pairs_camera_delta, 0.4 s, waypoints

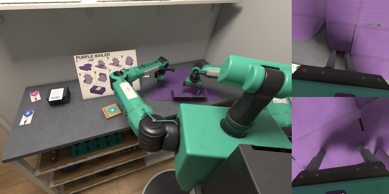R 338 -33 1148, -4 74 67, 98 16 -11, 100. L 105 -103 1209, -5 66 75, -4 75 -66, 24. Base. Camera 747, 4 -74 -67

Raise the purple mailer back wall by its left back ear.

R: position x=-3 y=+14 z=+12 rotation rx=-0.2 ry=-0.4 rz=+0.2 grip=+1 | L: position x=+5 y=-4 z=-4 rotation rx=+1.3 ry=+0.7 rz=-9.0 grip=+1 | base forward=+0 left=+0 turn_left=+0.0
